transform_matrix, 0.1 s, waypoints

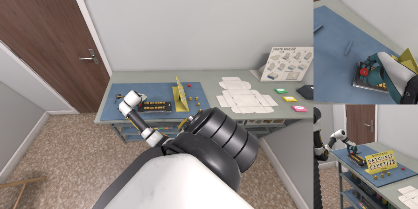R 464 -306 919, 1 2 -100, 55 -83 -1, 20, tips 14 29 124, 24 64 125, 6 64 125, -10 42 57, -22 42 51. Base. Head -46 53. Camera 43 -56 1548, 42 -43 -80, -72 -70 0
matrix: 0.834 0.552 0.007 0.464 0.551 -0.834 0.019 -0.306 0.017 -0.012 -1.000 0.919; gripper: 0.020; thumb: 0.014 0.029 0.124; index: 0.024 0.064 0.125; middle: 0.006 0.064 0.125; ring: -0.010 0.042 0.057; little: -0.022 0.042 0.051
base: 0.000 0.000 0.000
head: -0.800 0.921

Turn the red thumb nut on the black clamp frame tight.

matrix: 0.994 -0.112 0.001 0.467 -0.112 -0.994 0.001 -0.306 0.001 -0.001 -1.000 0.919; gripper: 0.006; thumb: 0.018 0.043 0.121; index: 0.022 0.058 0.124; middle: 0.006 0.058 0.123; ring: -0.010 0.044 0.056; little: -0.021 0.041 0.052
base: 0.001 0.000 0.000
head: -0.797 0.920
